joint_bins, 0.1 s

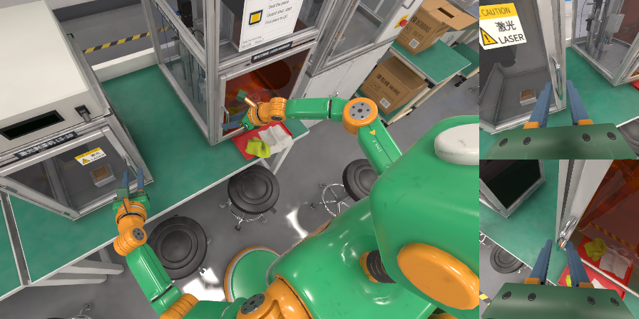R joints 96 22 -122 68 -91 26 26, 569 -71 987, 57 31 -76, 48 -88 0, 28. L joints 16 35 0 82 66 -38 146, 545 276 991, 88 -26 -39, -28 -96 2, 28. Torso joints 876. Camera 176 216 1663, 33 -32 -89, -54 -84 10

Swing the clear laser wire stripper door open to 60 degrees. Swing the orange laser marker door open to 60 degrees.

125 126 129 124 129 127 125 23 132 127 126 121 132 128 122 25 128
